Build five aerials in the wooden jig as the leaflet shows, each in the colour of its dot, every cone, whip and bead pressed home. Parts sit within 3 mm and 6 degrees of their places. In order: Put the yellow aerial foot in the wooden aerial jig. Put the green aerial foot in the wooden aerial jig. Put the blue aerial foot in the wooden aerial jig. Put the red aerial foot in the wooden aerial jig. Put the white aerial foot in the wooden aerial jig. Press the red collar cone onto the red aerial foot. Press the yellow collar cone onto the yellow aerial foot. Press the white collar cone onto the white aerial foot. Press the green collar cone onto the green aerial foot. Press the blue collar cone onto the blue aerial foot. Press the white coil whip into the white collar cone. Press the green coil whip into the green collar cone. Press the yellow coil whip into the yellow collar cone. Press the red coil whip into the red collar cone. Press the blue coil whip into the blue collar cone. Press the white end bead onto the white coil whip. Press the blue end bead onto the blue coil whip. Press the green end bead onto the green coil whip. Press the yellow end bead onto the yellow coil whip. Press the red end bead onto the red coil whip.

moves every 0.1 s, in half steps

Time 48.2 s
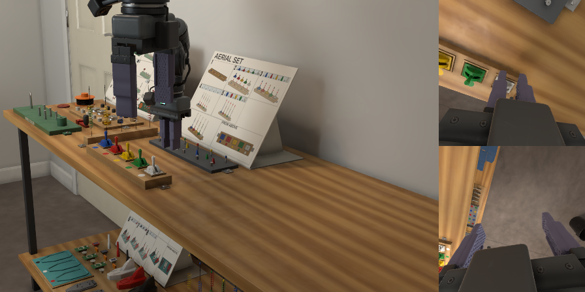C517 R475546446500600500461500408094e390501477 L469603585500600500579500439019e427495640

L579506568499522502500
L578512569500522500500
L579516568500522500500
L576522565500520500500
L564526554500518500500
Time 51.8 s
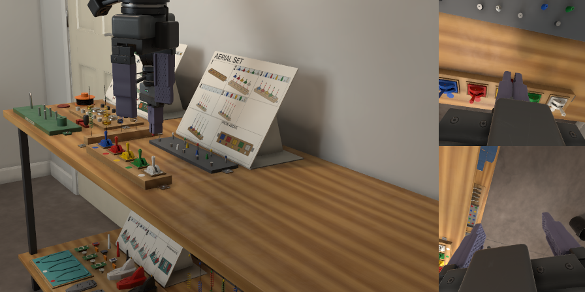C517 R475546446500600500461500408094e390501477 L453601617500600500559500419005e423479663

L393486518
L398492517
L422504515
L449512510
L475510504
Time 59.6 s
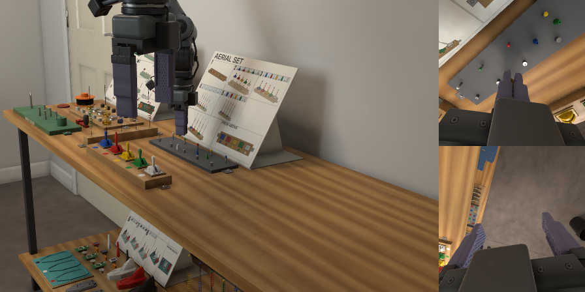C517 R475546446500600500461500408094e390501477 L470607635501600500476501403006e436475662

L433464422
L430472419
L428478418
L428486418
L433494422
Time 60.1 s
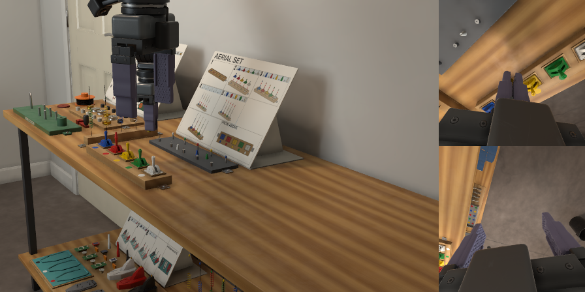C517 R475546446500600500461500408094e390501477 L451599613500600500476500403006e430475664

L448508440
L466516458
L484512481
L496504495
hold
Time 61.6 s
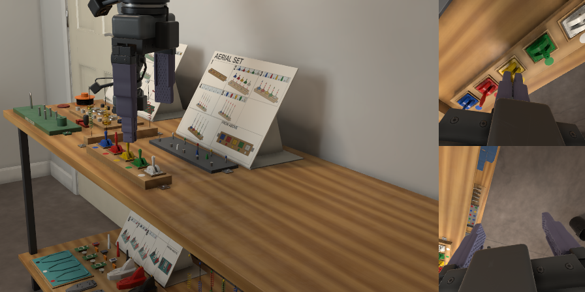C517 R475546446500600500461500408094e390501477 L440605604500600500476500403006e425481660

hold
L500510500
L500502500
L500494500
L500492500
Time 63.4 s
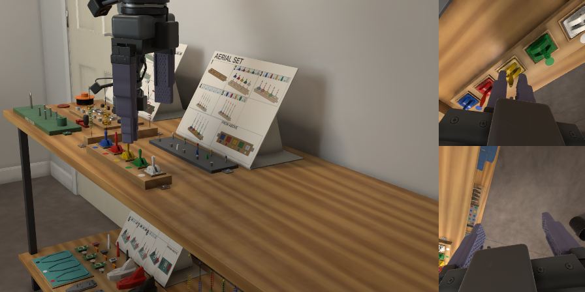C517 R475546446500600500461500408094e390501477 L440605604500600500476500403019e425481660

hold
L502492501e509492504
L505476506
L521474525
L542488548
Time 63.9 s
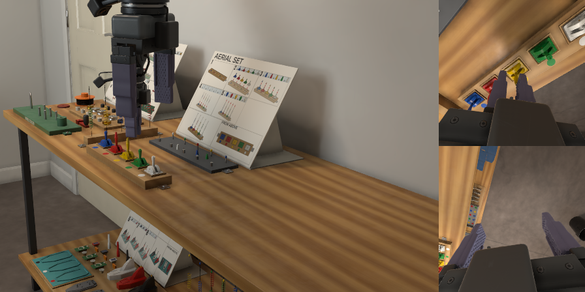C517 R475546446500600500461500408094e390501477 L444601608500600500476500403019e427478662

L556502563
L563508570
L565512574
L565516574
L563520570
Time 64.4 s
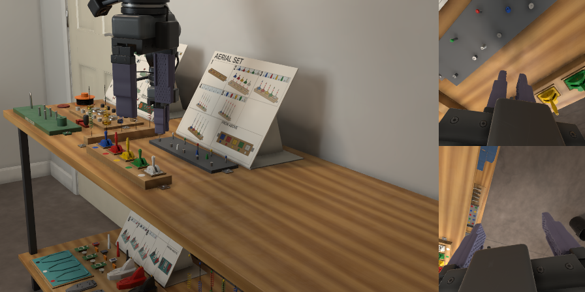C517 R475546446500600500461500408094e390501477 L461604628500600500476500403019e432474664

L562526568
L550530557
L532530538
L515522521
L505510506
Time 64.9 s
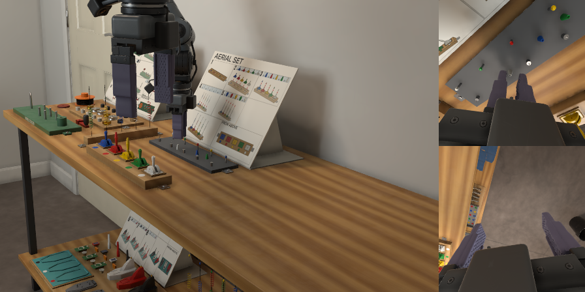C517 R475546446500600500461500408094e390501477 L471611639500600500476500403019e435478660

L502502501
hold
hold
hold
L500518500
L500534500
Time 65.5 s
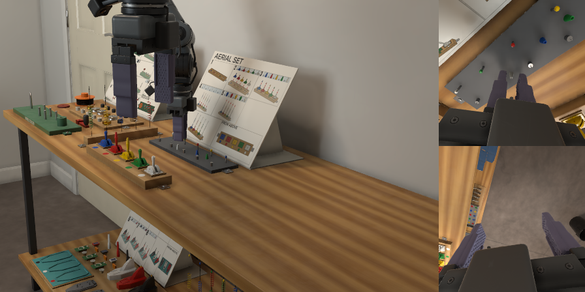C517 R475546446500600500461500408094e390501477 L471613639500600500476500403019e435479658

L500536497
L503526500
L502514501
hold
hold
hold
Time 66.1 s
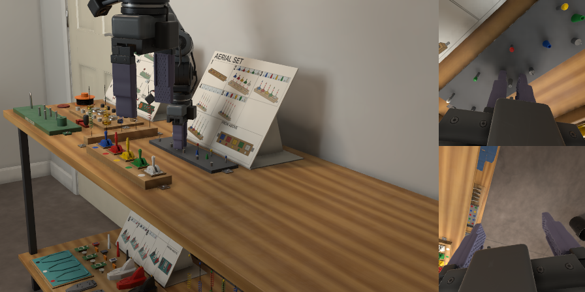C517 R475546446500600500461500408094e390501477 L471619639500600500476500403019e436483653

L500500500500500500481
hold
hold
hold
hold
hold
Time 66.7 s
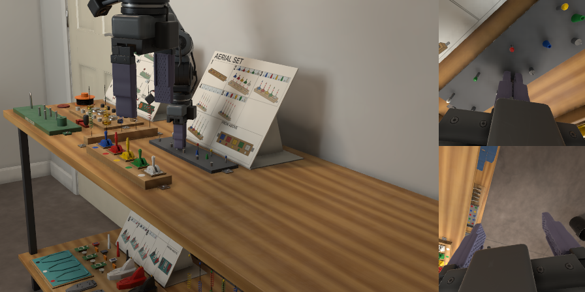C517 R475546446500600500461500408094e390501477 L471619639500600500476500403006e436483653

L499486494
L497462483
L495448462e503466537
L492448433
L490454409
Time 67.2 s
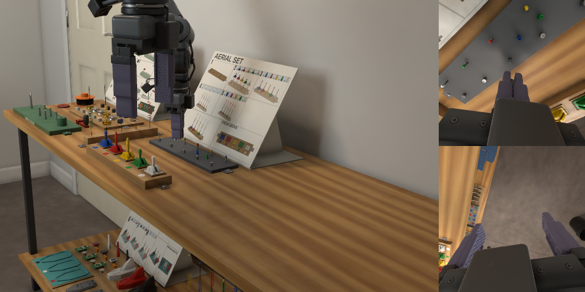C517 R475546446500600500461500408094e390501477 L470607628500600500476500403006e436478659

L487462402
L489470400
L489476396
L489480393
L488484395
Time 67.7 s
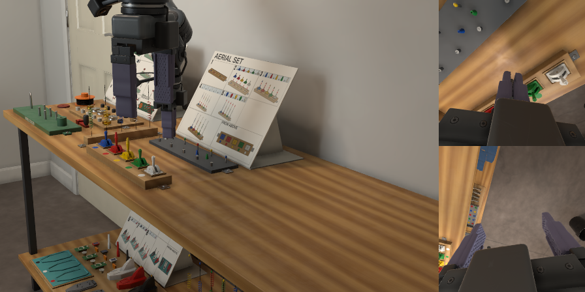C517 R475546446500600500461500408094e390501477 L466600599500600500476500403006e436483654

L487490396e509536450
L488494397
L492502410
L493514435
L494516464
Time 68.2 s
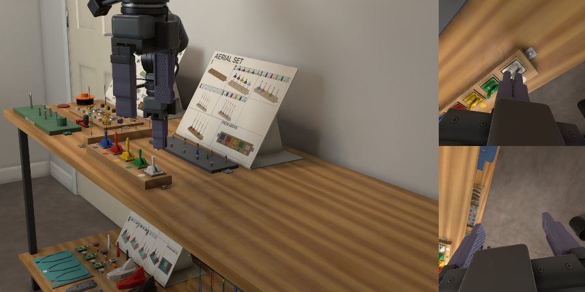C517 R475546446500600500461500408094e390501477 L464601576500600500476500403006e437492640

L498508486
hold
hold
hold
hold
L490504503
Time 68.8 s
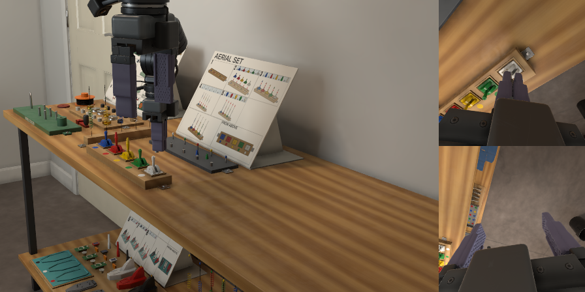C517 R475546446500600500461500408094e390501477 L463601576500600500476500403006e437493638

L484508505
L488512503
L496512499
L500512497
L500512500
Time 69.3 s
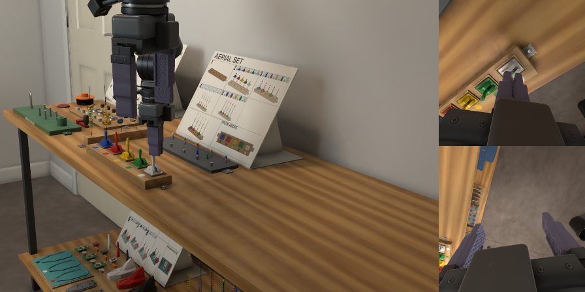C517 R475546446500600500461500408094e390501477 L461604576500600500476500403006e436494638

L502510501
L500514500
hold
L499510502
L499502502
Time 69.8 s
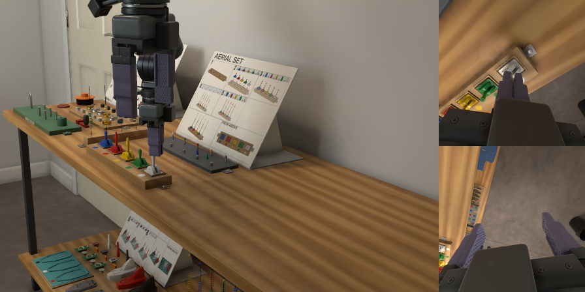C517 R475546446500600500461500408094e390501477 L461605576500600500476500403006e436494638

L499494502
L500494500
hold
hold
L500498500
L500500500
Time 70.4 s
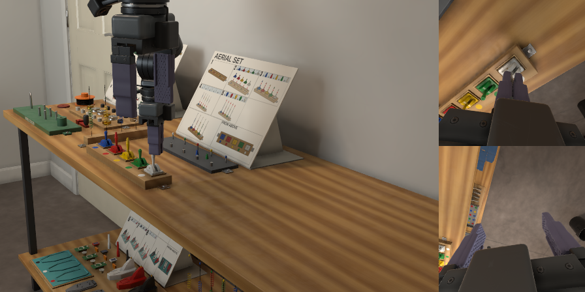C517 R475546446500600500461500408094e390501477 L461604576500600500476500403006e436494638

L500504500
L500508500
L500506500
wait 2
L500502500500500500513
hold
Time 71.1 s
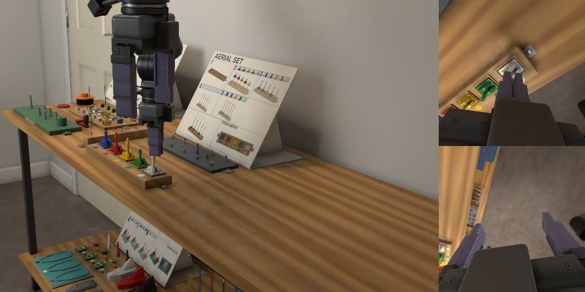C517 R475546446500600500461500408094e390501477 L461605576500600500476500403006e436494638

hold
hold
hold
hold
L502490504
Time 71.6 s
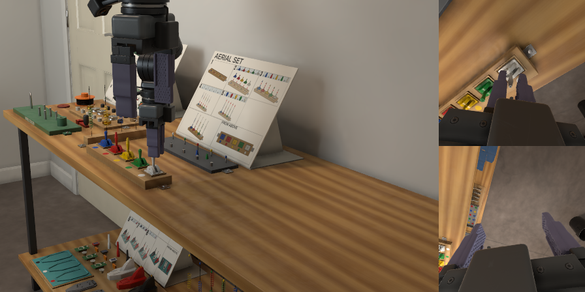C517 R475546446500600500461500408094e390501477 L461605576500600500476500403019e436494638

L507470510500502500500
L523466529500504500500
L543480556500506500500
L558496577500508500500e526468532
L565506584500510500500e531468525
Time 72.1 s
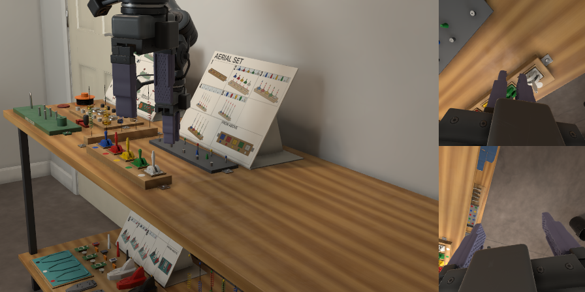C517 R475546446500600500461500408094e390501477 L470599587500600500472500404019e439488645

L566514585500510500500
L565522584500510500500
L563526583500510500500
L563530580500510500500
L553534566500508500500
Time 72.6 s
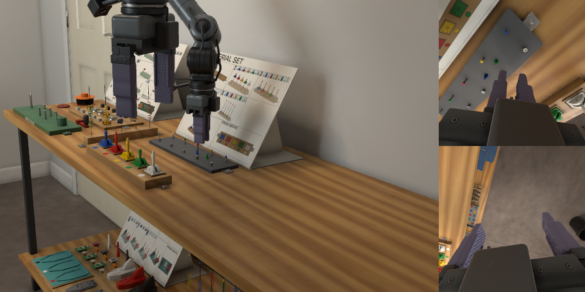C517 R475546446500600500461500408094e390501477 L489607613500600500462500408019e446484646

L534536545500506500500
L517526525
L507512510
hold
hold
hold
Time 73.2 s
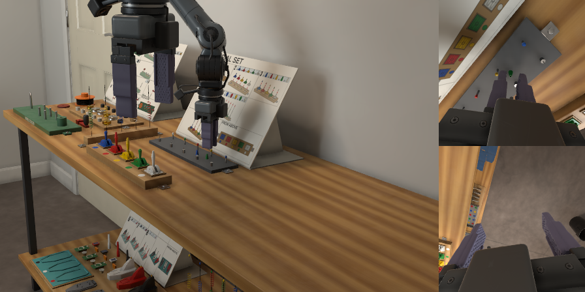C517 R475546446500600500461500408094e390501477 L493611617500600500460500408019e449485641

L500518500
L502534501
L500536497
L500528500
L500514500
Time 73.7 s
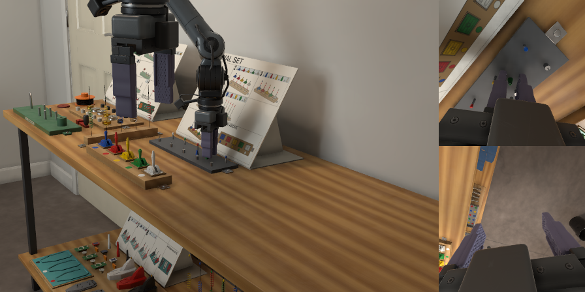C517 R475546446500600500461500408094e390501477 L493618617500600500460500408019e450489633

hold
hold
L499500502500500500481
hold
hold
hold
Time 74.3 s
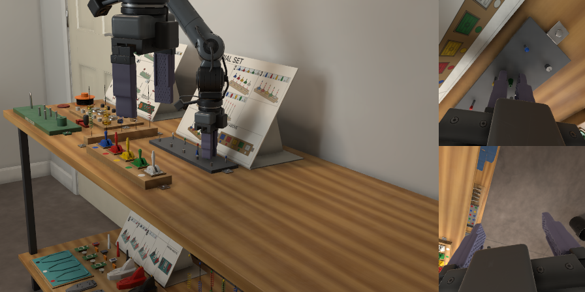C517 R475546446500600500461500408094e390501477 L493619617500600500460500408010e450489633

hold
hold
L498498499
L490478493
L477458484
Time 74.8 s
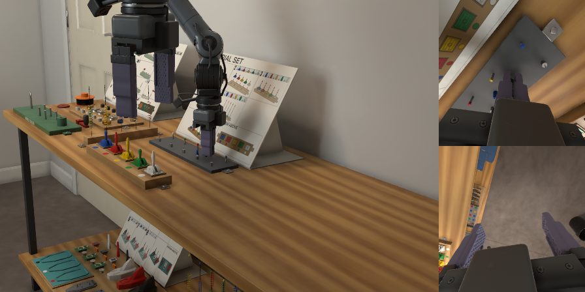C517 R475546446500600500461500408094e390501477 L492615616500600500460500408006e449488636

L457452471
L437454454
L424460445e474484546
L421464445
L421468445
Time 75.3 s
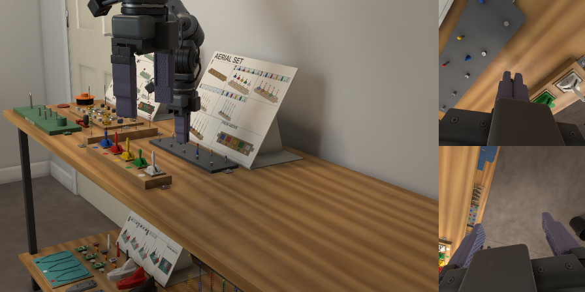C517 R475546446500600500461500408094e390501477 L473603603500600500460500408006e441484650

L421474442
L421480442
L424486445
L442500458
L463512473
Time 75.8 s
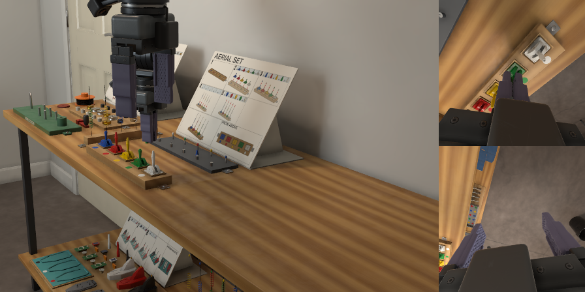C517 R474546446500600500461500408094e390501477 L454600590500600500460500408006e434486651

L484510488
hold
hold
L500500500
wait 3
L492504504
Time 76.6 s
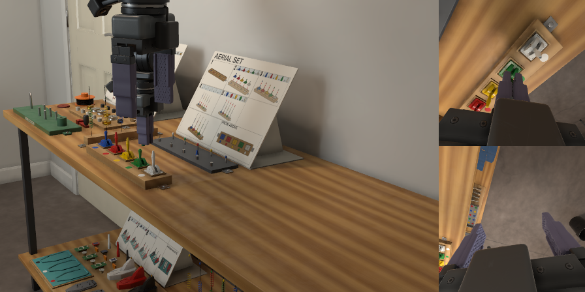C517 R475546446500600500461500408094e390501477 L453601589500600500460500408006e433487650

L484508508
L485512507
L496512502
L501512498
L500512500
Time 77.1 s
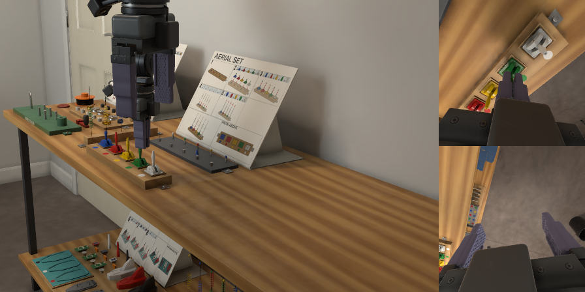C517 R475546446500600500461500408094e390501477 L451604590500600500460500408006e432487650

L500510500
L500514500
hold
L500510500
L500502500
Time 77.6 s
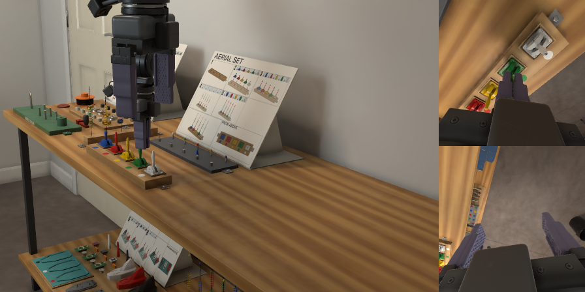C517 R475546446500600500461500408094e390501477 L451605590500600500460500408006e432488650

L500494500
L500494500
L500496500
hold
hold
L500504500
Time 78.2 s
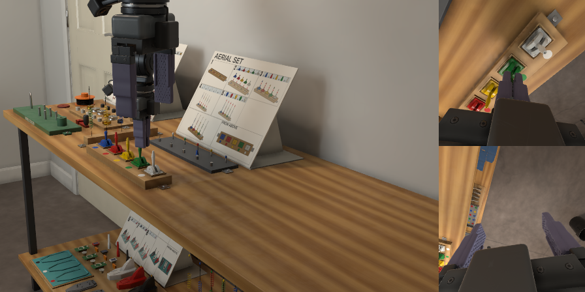C517 R475546446500600500461500408094e390501477 L451604590500600500460500408006e432487651

L500508500
hold
hold
hold
L500502500500500500513
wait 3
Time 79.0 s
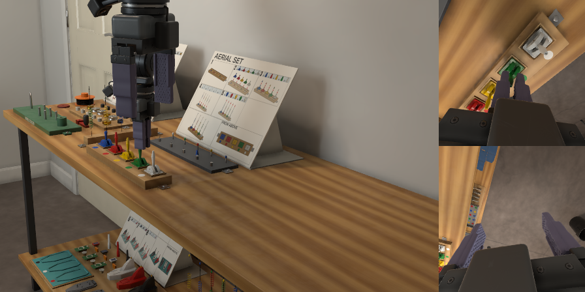C517 R475546446500600500461500408094e390501477 L451605590500600500460500408018e432488650

hold
hold
L503490502
L507470508500498500500e510482517
L524466525500496500500
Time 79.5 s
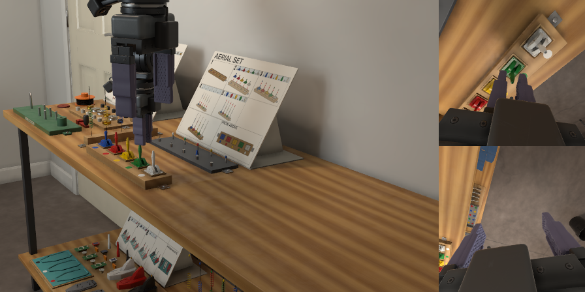C517 R475546446500600500461500408094e390501477 L452601591500600500461500408019e433486652

L551480549500494500500
L565496567500492500500
L572508575500490500500
L572516575500490500500
L573520573500490500500
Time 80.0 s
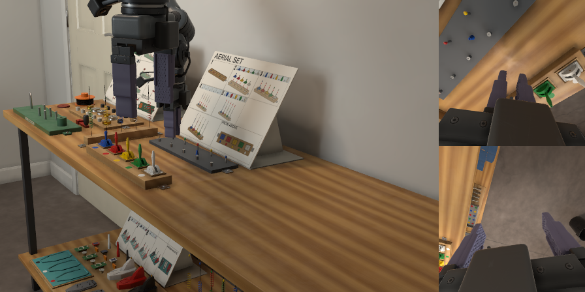C517 R475546446500600500461500408094e390501477 L470602610500600500469500405019e437480656

L571524572500490500500
L568532569500490500500
L556534558500492500500
L539534538500494500500
L520526520
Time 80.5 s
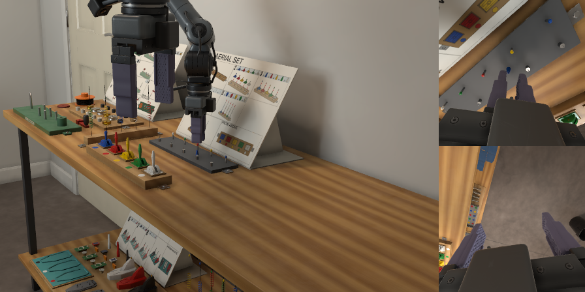C517 R475546446500600500461500408094e390501477 L485610625500600499476499403019e442483650

L507512508
hold
hold
hold
L502518501
L502534501
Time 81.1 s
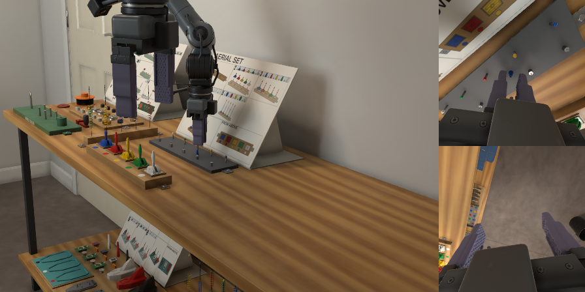C517 R475546446500600500461500408094e390501477 L486613626500600500476500403019e443485647

L500536497
L500528500
L500516503
hold
hold
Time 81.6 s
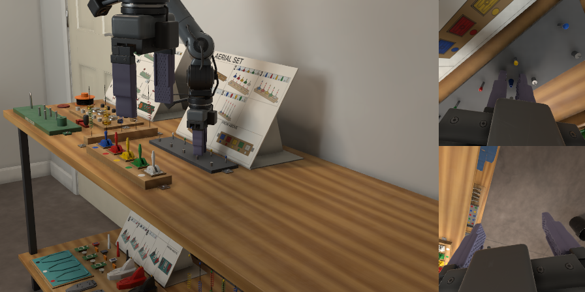C517 R475546446500600500461500408094e390501477 L486619626500600500476500403019e444488641

hold
L500500500500500500481
hold
hold
hold
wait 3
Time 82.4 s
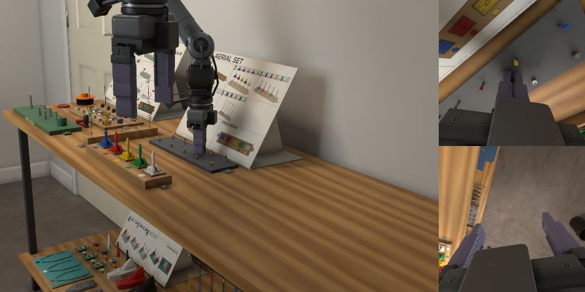C517 R475546446500600500461500408094e390501477 L486619626500600500476500403006e444488641

hold
L493488500
L477468501
L452458507e474464570
L424458509500500500500e465456576
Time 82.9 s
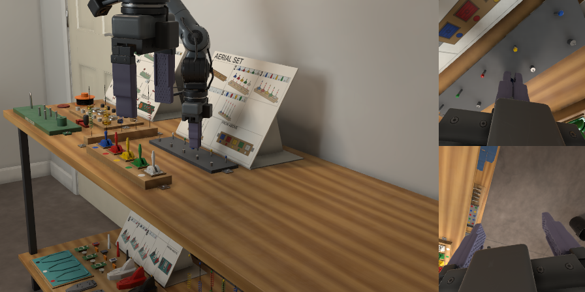C517 R475546446500600500461500408094e390501477 L481613626500600500476500403006e440484650

L405462508
L400466509
L400470511
L399474510
L397478509
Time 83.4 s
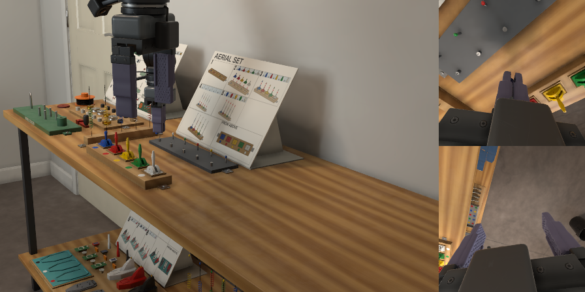C517 R475546446500600500461500408094e390501477 L454604629500600500476500403006e430472667

L397480509
L399484510
L400488511e480476520
L413496508
L436508506
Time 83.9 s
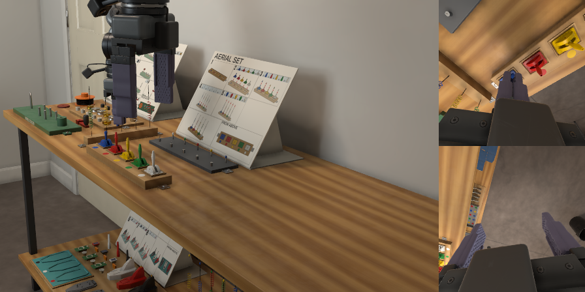C517 R475546446500600500461500408094e390501477 L429600631500600500476500403005e423465673

L463512503
L487508501
L497502500
hold
hold
hold
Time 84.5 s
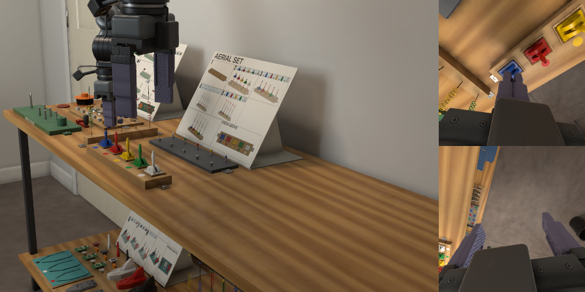C517 R475546446500600500461500408094e390501477 L422601632500600500476500403005e421466673

L494504501
L489508502
L490510503
L496512502
L500512500
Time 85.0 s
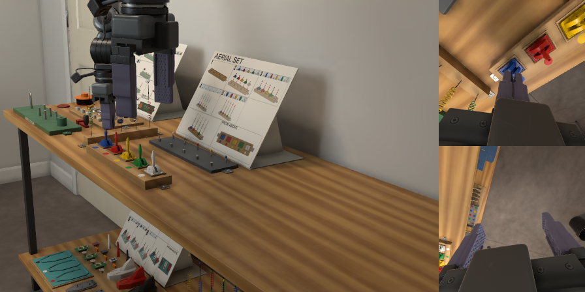C517 R475546446500600500461500408094e390501477 L420604633500600500476500403005e419467672

L501512498
L502510501
L500514500
L500514500
L500512500
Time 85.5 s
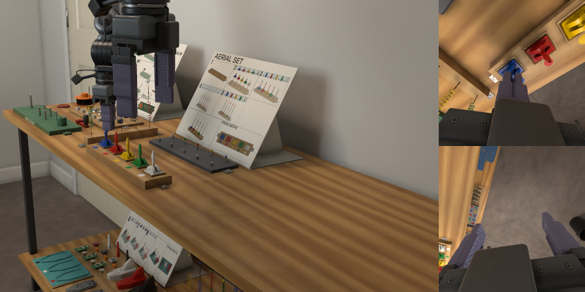C517 R475546446500600500461500408094e390501477 L420604632499600500476500403005e419468672

L500504500
L500496500
L500496500
L500496500
hold
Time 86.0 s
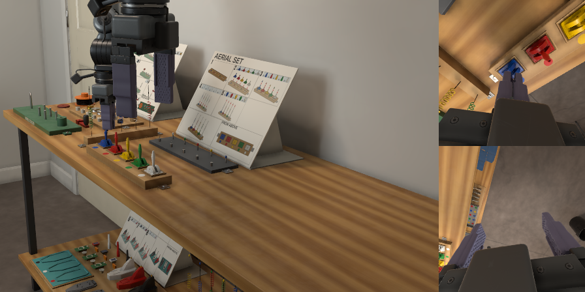C517 R475546446500600500461500408094e390501477 L420604632500600500476500403005e419467672

hold
L500504500
L500508500
L500508500
L500504500
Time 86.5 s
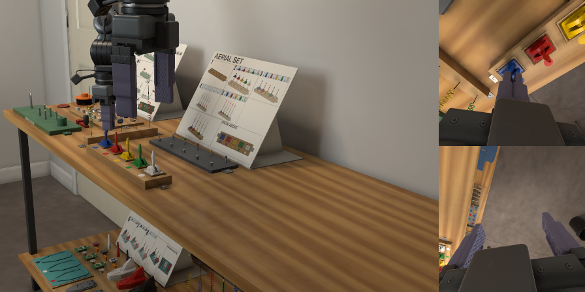C517 R475546446500600500461500408094e390501477 L420604632500600500476500403005e419468672

hold
hold
L500512500
L500518500
hold
L500516500
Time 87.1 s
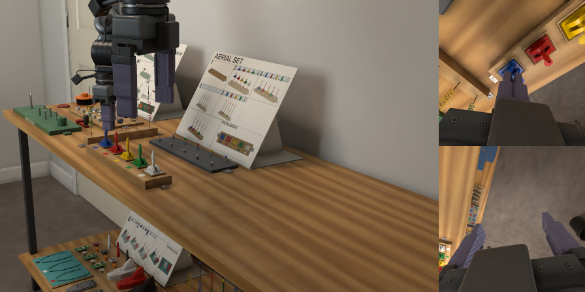C517 R475546446500600500461500408094e390501477 L420604632499600500476500403006e419468672

L500506500
L500494500
L500492500
hold
hold
hold
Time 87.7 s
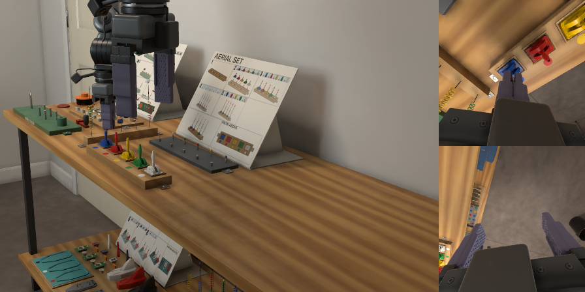C517 R475546446500600500461500408094e390501477 L420603632500600500476500403006e419467672

L500506500
L500510500
hold
hold
L500498500
L500492500
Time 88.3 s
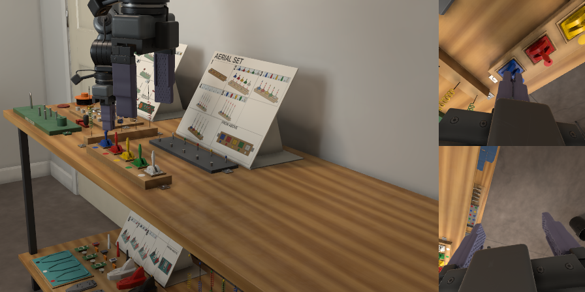C517 R475546446500600500461500408094e390501477 L421604632500600500476500403006e419468672

L499486502
L499486502
hold
hold
hold
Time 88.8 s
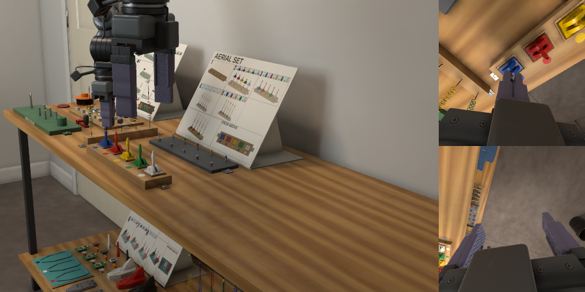C517 R475546446500600500461500408094e390501477 L420602632500600500476500403006e420466673

L508498499
L512496497
L510498497
hold
hold
hold
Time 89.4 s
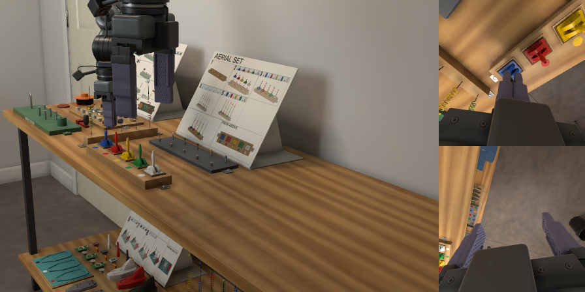C517 R475546446500600500461500408094e390501477 L422601632500600500476500403006e420466673

L490504503
L484508505
L485510504
L494512501
L500512500
